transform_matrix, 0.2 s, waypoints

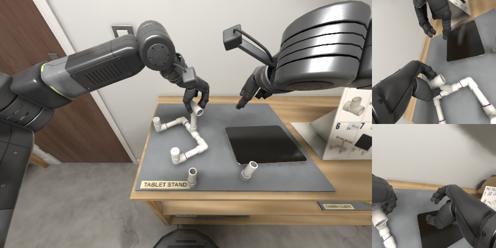R 480 -168 202, 30 12 -95, 83 -53 19, 39, tips 15 20 124, 23 74 125, 7 74 125, -10 40 66, -21 39 60. L 506 -31 147, 3 2 -100, -53 85 0, 18, tips 15 -29 124, 23 -62 125, 7 -63 125, -10 -43 56, -22 -42 51. Base. Head 0 35. Camera 169 -1 409, 71 0 -71, 0 -100 0
right matrix: 0.474 0.829 0.295 0.480 0.842 -0.526 0.124 -0.168 0.258 0.190 -0.947 0.202; gripper: 0.039; thumb: 0.015 0.020 0.124; index: 0.023 0.074 0.125; middle: 0.007 0.074 0.125; ring: -0.010 0.040 0.066; little: -0.021 0.039 0.060
left matrix: -0.847 -0.530 0.034 0.506 -0.530 0.848 0.024 -0.031 -0.042 0.003 -0.999 0.147; gripper: 0.018; thumb: 0.015 -0.029 0.124; index: 0.023 -0.062 0.125; middle: 0.007 -0.063 0.125; ring: -0.010 -0.043 0.056; little: -0.022 -0.042 0.051
base: 0.000 0.000 0.000
head: 0.000 0.610

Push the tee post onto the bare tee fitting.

right matrix: 0.474 0.829 0.295 0.480 0.842 -0.525 0.124 -0.169 0.258 0.190 -0.947 0.202; ring: -0.010 0.041 0.066
left matrix: -0.854 -0.519 0.038 0.506 -0.519 0.855 0.025 -0.030 -0.045 0.001 -0.999 0.146; gripper: 0.003; thumb: 0.016 -0.046 0.119; index: 0.022 -0.056 0.123; middle: 0.006 -0.053 0.121; little: -0.021 -0.041 0.051
head: -0.002 0.611
